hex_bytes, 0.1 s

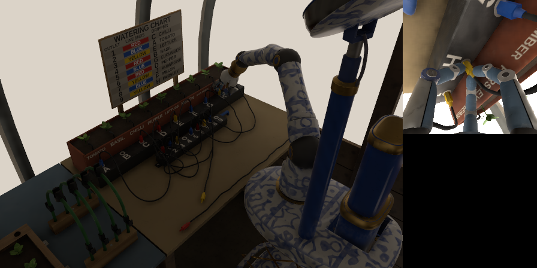R 79 947 1562, -39 84 38, -62 -54 57, 12, tips 0 -18 147, 10 9 144, -8 8 142. Base. Camera 1037, -1 62 79, 100 1 0

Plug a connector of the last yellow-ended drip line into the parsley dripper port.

801808808800800800FFF800800800800800800800800800800800800
